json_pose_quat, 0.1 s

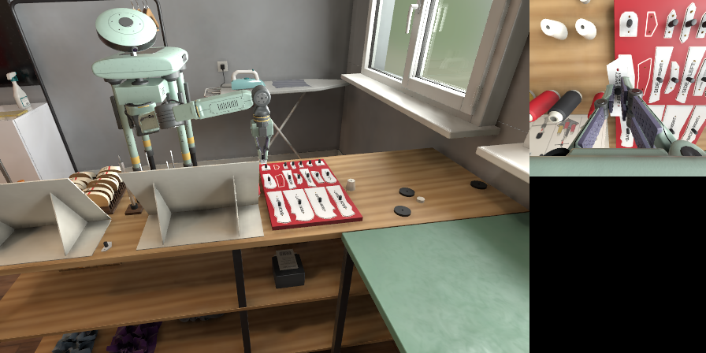R 537 541 142, -2 -1 -100, -1 100 -1, 9. Base. Camera 1655 455 666, -87 7 -49, 10 99 -4
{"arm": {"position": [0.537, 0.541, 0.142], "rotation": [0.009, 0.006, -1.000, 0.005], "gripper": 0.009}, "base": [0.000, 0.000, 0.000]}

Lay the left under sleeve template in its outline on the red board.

{"arm": {"position": [0.545, 0.576, 0.113], "rotation": [0.005, 0.007, -1.000, 0.001], "gripper": 0.000}}
